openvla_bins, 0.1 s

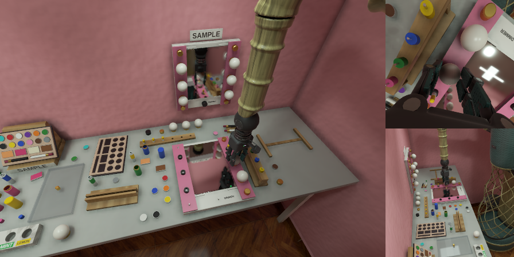R 193 131 797, 0 70 71, -89 32 -31, 44. Camera 1541, 0 -70 -72

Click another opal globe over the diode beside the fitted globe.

128 128 128 128 127 127 128
